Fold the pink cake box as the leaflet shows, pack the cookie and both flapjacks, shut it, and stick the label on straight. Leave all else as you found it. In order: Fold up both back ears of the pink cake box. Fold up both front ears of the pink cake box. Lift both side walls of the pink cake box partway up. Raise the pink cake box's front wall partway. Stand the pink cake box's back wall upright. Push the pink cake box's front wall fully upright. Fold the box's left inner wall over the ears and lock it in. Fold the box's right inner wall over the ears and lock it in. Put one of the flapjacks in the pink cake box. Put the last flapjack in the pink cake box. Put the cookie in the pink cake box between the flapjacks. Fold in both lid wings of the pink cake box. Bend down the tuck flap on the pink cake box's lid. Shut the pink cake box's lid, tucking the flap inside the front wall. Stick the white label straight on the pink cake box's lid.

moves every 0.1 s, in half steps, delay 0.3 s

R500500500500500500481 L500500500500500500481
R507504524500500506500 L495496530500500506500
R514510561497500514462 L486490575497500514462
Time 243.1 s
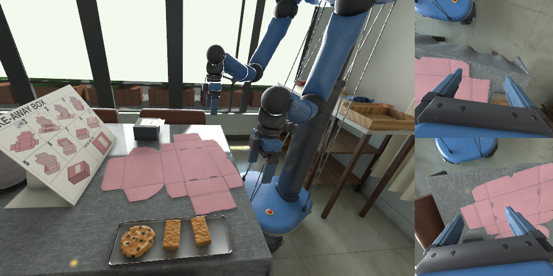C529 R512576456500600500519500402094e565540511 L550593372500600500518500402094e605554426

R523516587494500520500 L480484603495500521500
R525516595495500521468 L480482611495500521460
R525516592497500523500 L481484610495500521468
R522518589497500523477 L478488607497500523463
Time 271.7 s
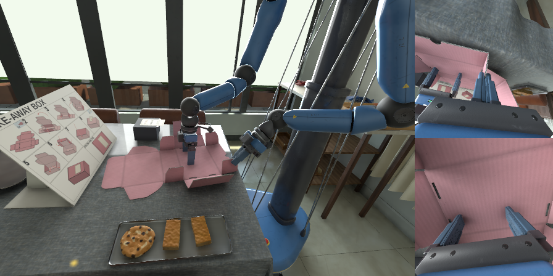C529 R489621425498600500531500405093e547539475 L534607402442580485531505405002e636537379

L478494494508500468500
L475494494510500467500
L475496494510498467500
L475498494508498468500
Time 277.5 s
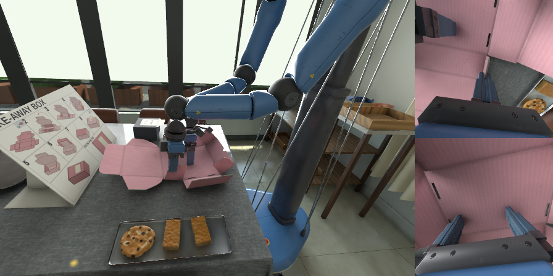C529 R488621424498600500530500405094e547538474 L480606385485599499529503404001e567537391

L523496507490500533500
L527498509490500533500
L534502512491500527500
L541504514493502518500
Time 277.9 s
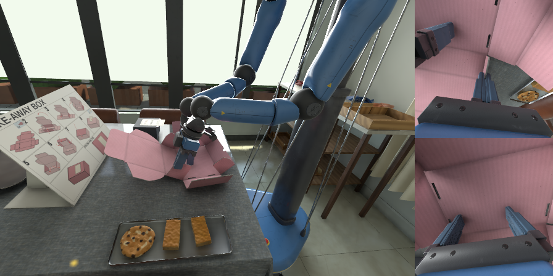C529 R488621424498600500531500405093e547538474 L484604386460591491528503404001e587543393

L548512516496504508500
R495514504 L549522518497504500500
L550532519498504494500
L547540519498506491500
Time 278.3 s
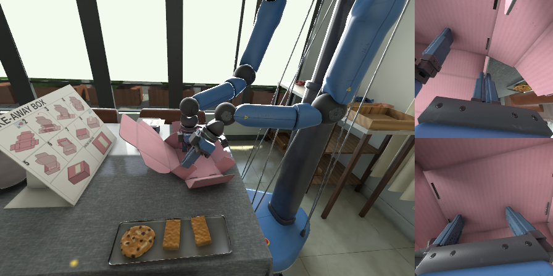C529 R489621424499600500532500405093e547538475 L491604388442580484529502404002e604545393

L533536513
hold
hold
hold
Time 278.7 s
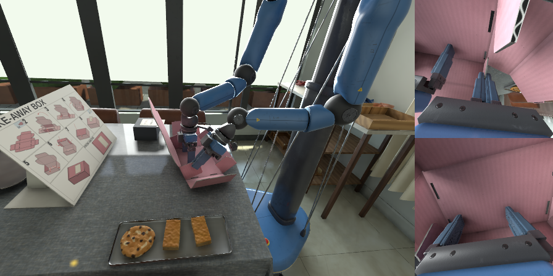C529 R489621424499600500532500405093e547538474 L499607390440578483529501404003e610544392

L511524504
L516530508
L522534508
R495510504504502502497 L519530508
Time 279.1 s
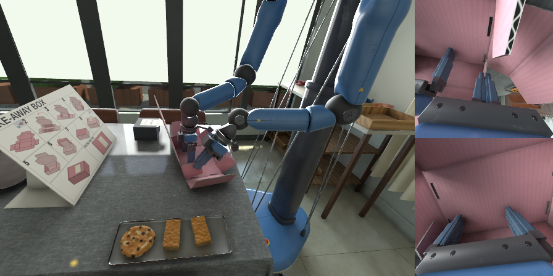C529 R489621424499600500532500405093e547538474 L499607391440578483528501404002e611544392

R501490504501500502500 L512520506
R509462508500492503485 L507510502503502490500
R516428521500472503500 L504508502
R521408537501454504485 L504508502
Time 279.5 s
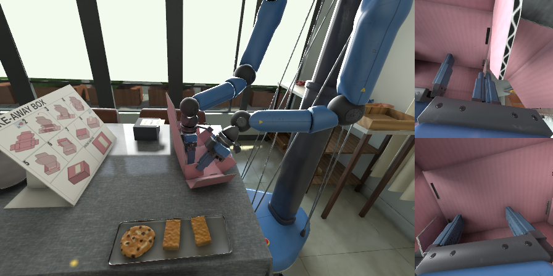C529 R489620424499600500532500405094e547539475 L502609391441579483528500404002e613544392

R522412541501446504500
R521430540501446502497
R517456538503446500500
R513474536503446498497
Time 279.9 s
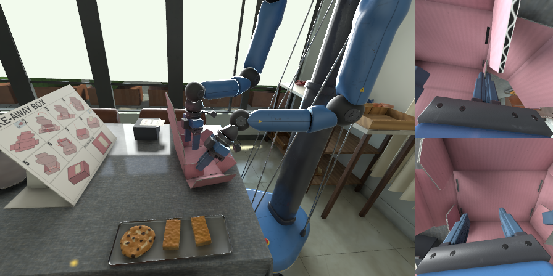C529 R493602431496600498559501419066e556542483 L502609392442580484527500404001e613544392

R510482533503446498500
R510484533503444498496
R509486531503444498500
R510490530502444499500
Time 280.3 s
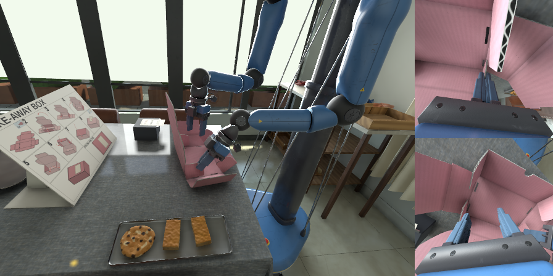C529 R496595439497600498586502450060e561544488 L502609392442580484527500404001e613544392

R512494529502444499500
R512496529503444498506
R518506529502446499500
R520516530500448500500
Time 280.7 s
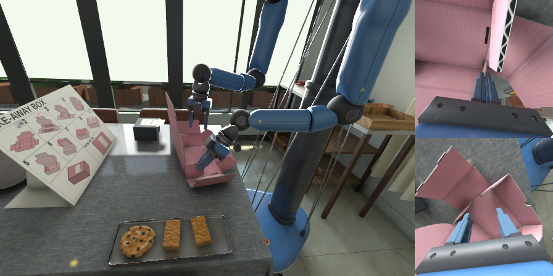C529 R499592446499600499600501491056e565544491 L502609392442580484527500404001e613544392

R520524523500460500500
R515528513502474499500
R508520507502486499500
hold
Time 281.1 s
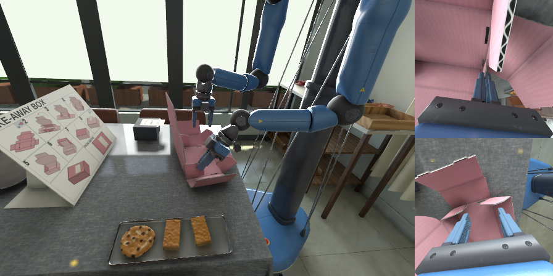C529 R503595452500600499596500528062e570545495 L502609392442580484527500404001e613544392

hold
hold
R507510502501502502504
R514518505500504500500
R510520503500504500500
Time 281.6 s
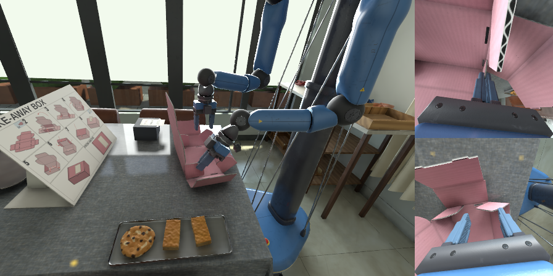C529 R504597452500600500594500534062e571545496 L502609392442580484527500404001e613544392

R497516500
R480508493
R465498487
R458500485
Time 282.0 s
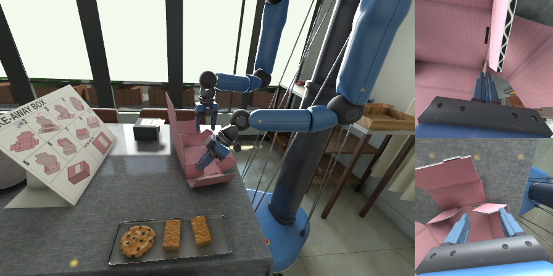C529 R506601453500600500595500532066e573545497 L502609392442580484527500404001e613544392

R455504484
R453510485
R457512487498500501497
R470514490
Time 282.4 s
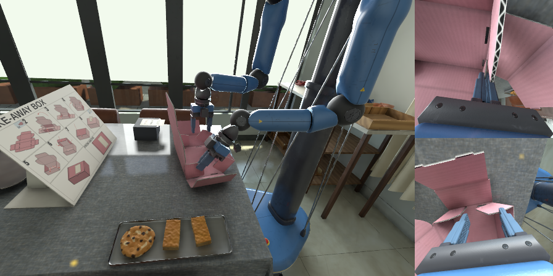C529 R499601451500600500595500532066e565544492 L502609392442580484527500404001e613544392

R480512493
R489508496
hold
hold
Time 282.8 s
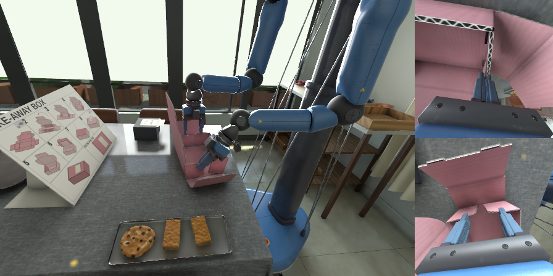C529 R491603448501600500595500532063e559543489 L502609392442580484527500404001e613544392

hold
hold
R500508500
R500512500 L502508499500500497512
hold
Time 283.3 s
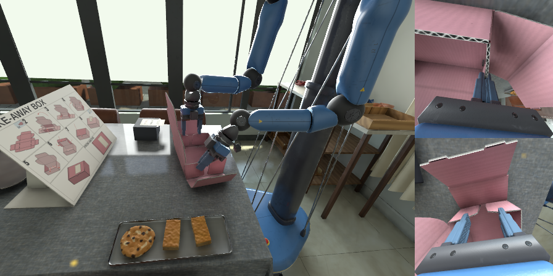C529 R490603448500600500595500532063e559543489 L502609392442580484527500404001e613544392

R500512500
hold
L500496500500500497513
R503512500 L510460503
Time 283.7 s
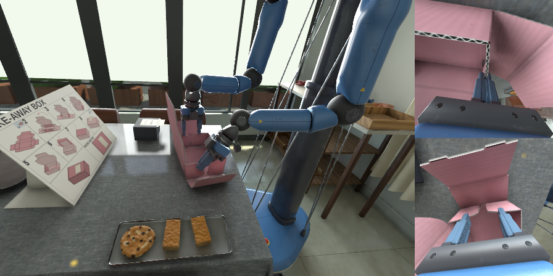C529 R490603448500600500595500532063e559543489 L502610392443580484527500404014e613544392

R504512499502500499496 L524420504503500498505
R506514498 L538404501520494487500
R505516496499500498491 L546406495538492473500
R505516496 L536434475544498469500
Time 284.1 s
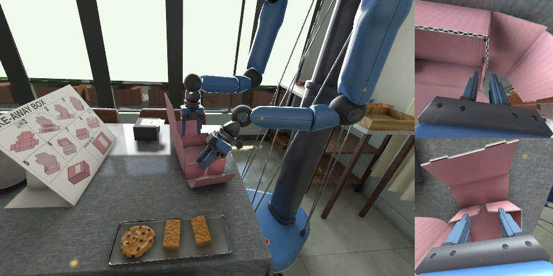C529 R490603447499600500595501532063e559543489 L505601392444581485527501404032e617544391

R505518496500500497487 L522466453544506471504
L517484427542510475500
L518490405541510478503
L521500400539508488500
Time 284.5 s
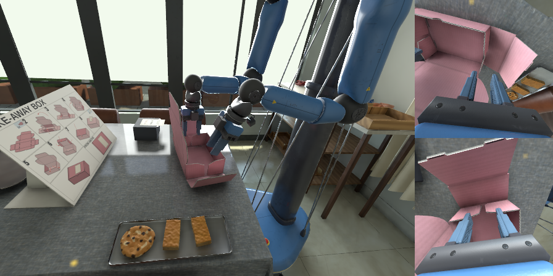C529 R491604447499600500595501532049e559543488 L513586387462592510531524408036e613544395

L522512404536506497504
L522538414534502504500
L523566424533500510500
L514584456531500511500
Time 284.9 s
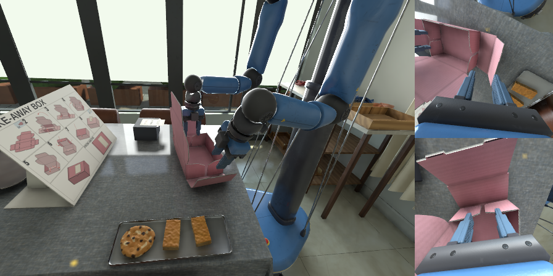C529 R491604447499600500595501532049e559543488 L518586367471587540528547416043e599544390

L504588489529498508500
L496574508519498505500
L492552516511500504503
L494528515506500501500
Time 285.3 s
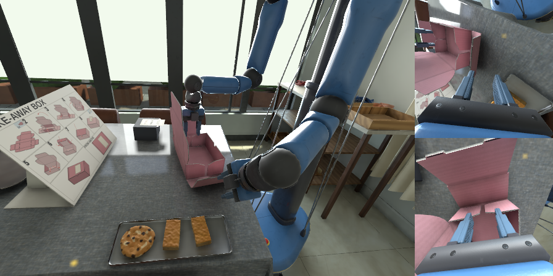C529 R491604446499600500595501532049e559543488 L522602357465572560523569431043e593543381

L496510505
hold
hold
hold
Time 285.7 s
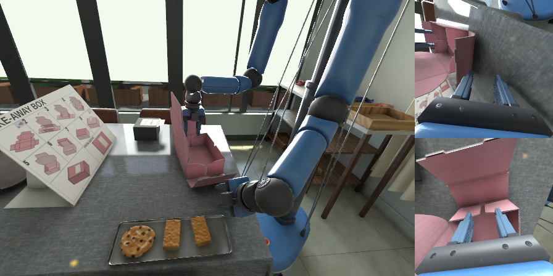C529 R491604446499600500595501532049e559543488 L521610359464568564522573436046e591542378

hold
L492502532511498504522
L483500563522498508500
L482484565525500509500
L480468553518500507500
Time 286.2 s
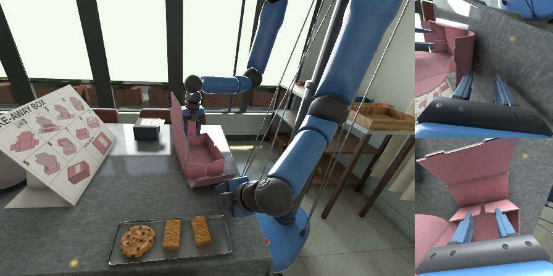C529 R491604446499600500595501532049e559543488 L520610362462565566522575438046e591543379

L479468551510500503500
L478474557504500502524
L478484560
L478492560503500500513
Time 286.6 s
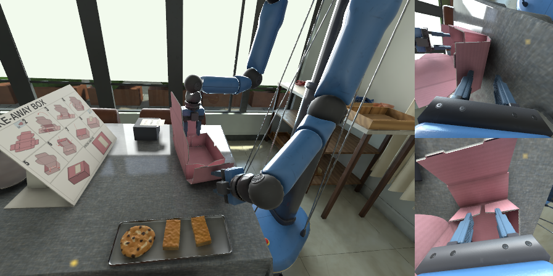C529 R491604446499600500595501532049e559543488 L516605375460554574518584448046e593543383

L477494556508502501500
L481492550512504503500
L485494539514504502500
L488496530511502501500
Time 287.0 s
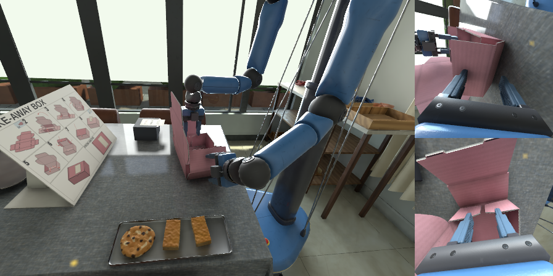C529 R491604446499600500595501532049e559543488 L511602388460552575517585451071e596544388

L492500522494500499500
L494504515478498494497
L495506514470496490500
L494506512467496490500
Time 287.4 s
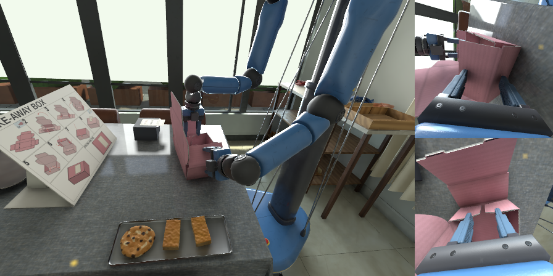C529 R491604446499600500595501532049e559543488 L509601395460548578516587454071e595544388

L495506509467498490500
L493506508470500490500
L493508508473500491500
L493512508473500491500
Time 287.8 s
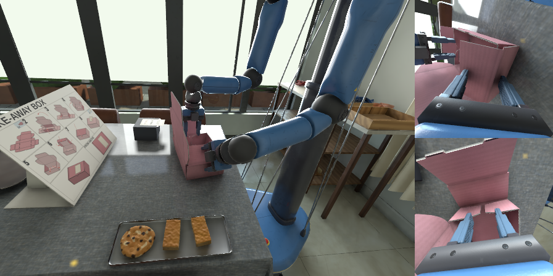C529 R491604446499600500595501532049e559543488 L508602398463568563523572435068e601545392

L496520508477500493500
L496526508480500493494
L498526504480500490500
L498518501477500490489
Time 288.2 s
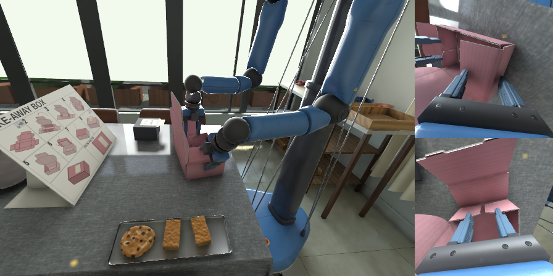C529 R491604446499600500595501532049e559543488 L507604399468582548527556422068e602545393

L499512498471500489500
L499508498469500489496
L499506498469502489500
L500506497470502488497
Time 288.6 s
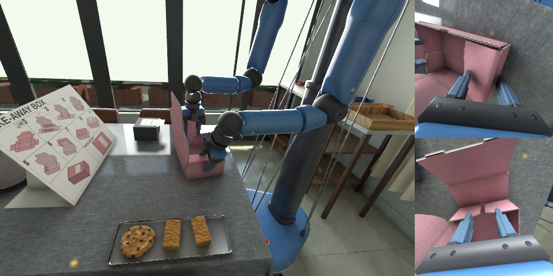C529 R491604446499600500595501532049e559543488 L507608400474591532531539413057e601545393

L500506497471500489500
L500508497475500491496
L500510497480500493500
L499514496484500495497
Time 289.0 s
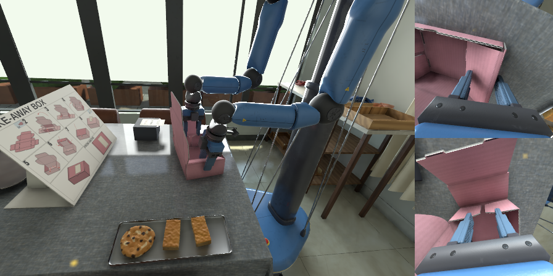C529 R491604446499600500595501532049e559543488 L507609399482598510533516407051e597544393

L496520495487500500500
L492526496490500503497
L492528496492500506500
L494530495495500509497
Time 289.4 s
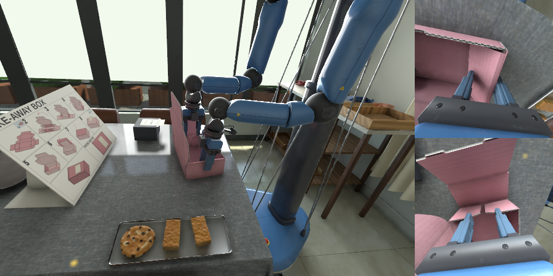C529 R491604446499600500595501532049e559543488 L507612399484599497533502406044e595544394

L496530495496500511500
L498526497497500510500
L499514496497500510500
L499506496497500510482
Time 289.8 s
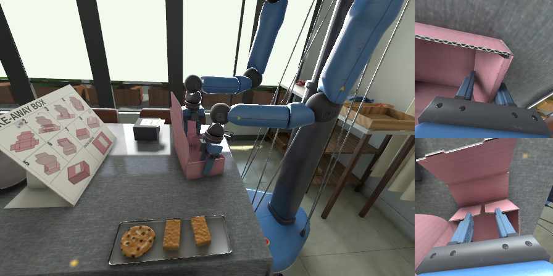C529 R491604446499600500595501532049e559543488 L506617398478597492533500406039e597544394

L498498491494500512500
L499496486494500515490
L499496483492500516490
L501494484493500513490
